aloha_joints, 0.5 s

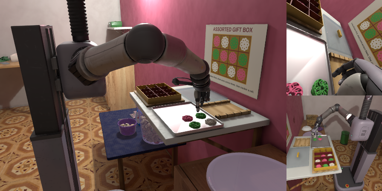R joints 128 57 38 111 -69 -30 -12, 491 -144 52, 0 0 -100, 66 75 1, 29, tips 13 11 104, 12 68 105, 5 36 62, -8 34 55. Torso joints 700. Base. Camera 102 -879 382, 20 93 -32, 97 -22 -4
[2.235, 1.000, 0.669, 1.936, -1.205, -0.521, -0.214, 0.36, 0.013, 0.011, 0.104, 0.012, 0.068, 0.105, 0.005, 0.036, 0.062, -0.008, 0.034, 0.055, 0.700, 0.000, 0.000, 0.000]

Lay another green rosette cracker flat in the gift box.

[2.316, 0.889, 0.490, 1.980, -1.456, -0.364, 0.222, 0.36, 0.013, 0.011, 0.104, 0.012, 0.068, 0.105, 0.005, 0.036, 0.062, -0.008, 0.034, 0.055, 0.700, 0.000, 0.000, 0.000]
